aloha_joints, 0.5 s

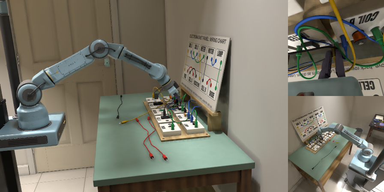R joints -13 59 -18 65 17 29 -16, 825 43 874, 57 -2 -82, 4 100 1, 11. Torso joints 474. Base. Camera 469 -1476 1304, 10 96 -25, 99 -12 -6
[-0.220, 1.024, -0.315, 1.126, 0.291, 0.507, -0.279, 0.15, 0.474, 0.000, 0.000, 0.000]

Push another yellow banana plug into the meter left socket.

[-0.238, 1.072, -0.345, 1.027, 0.271, 0.570, -0.251, 0.00, 0.474, 0.000, 0.000, 0.000]
